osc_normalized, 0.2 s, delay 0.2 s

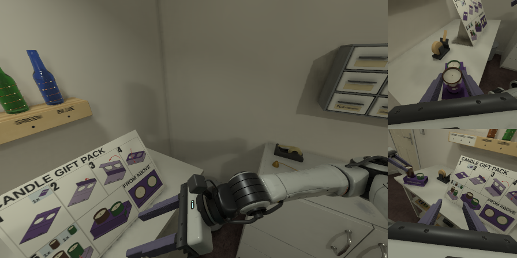R 367 15 998, 30 81 -50, 94 -34 0, 65. L 150 478 917, 78 -21 -59, -26 -97 0, 58. Base. Camera 155 -33 1360, 82 -32 -47, -36 -93 0

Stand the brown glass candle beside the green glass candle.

[0.000, 0.000, 0.000, 0.000, 0.000, 0.000, -0.02, -0.001, -0.002, -0.102, 0.000, 0.000, 0.000, 0.25, 0.000, 0.000, 0.000]
